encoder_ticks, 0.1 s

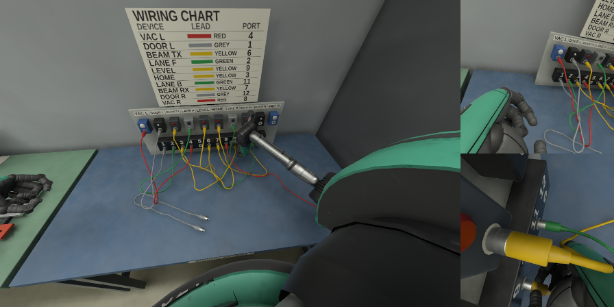R joints 21 34 -20 88 22 -76 150, 569 -323 65, 72 32 -62, -27 -69 -67, 1, tips 17 34 106, 18 56 109, 7 43 65, -10 41 58, -21 40 53. L joints 28 67 -29 87 121 -59 -3, 481 289 224, -22 -73 -65, -97 24 5, 11, tips 18 -28 106, 17 -65 108, 6 -43 74, -10 -40 66, -21 -39 60. Torso joints 386. Base. Head -28 45. Camera 79 -38 596, 61 -33 -72, -47 -88 1
2289,2431,1817,3045,2300,1188,3754,1,17,34,106,18,56,109,7,43,65,-10,41,58,-21,40,53,2370,2816,1713,3042,3422,1381,2019,11,18,-28,106,17,-65,108,6,-43,74,-10,-40,66,-21,-39,60,386,0,0,2048,1731,2559

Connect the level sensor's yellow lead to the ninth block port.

2290,2430,1817,3043,2300,1188,3753,0,19,46,100,21,42,100,7,44,63,-10,42,56,-21,41,51,2372,2815,1713,3041,3421,1381,2019,12,18,-27,107,17,-65,108,6,-43,74,-10,-40,65,-21,-39,60,386,0,0,2048,1732,2559
